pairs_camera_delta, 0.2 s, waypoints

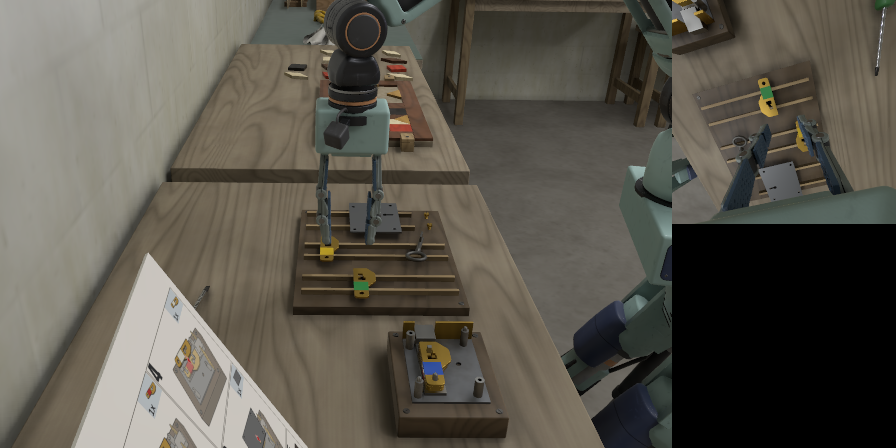R 18 5 944, -2 89 46, -100 -2 -2, 49. Base. Camera 520, 1 -89 -46

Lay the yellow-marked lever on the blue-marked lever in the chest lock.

position x=-18 y=-17 z=+43 rotation rx=+0.2 ry=+0.0 rz=+0.1
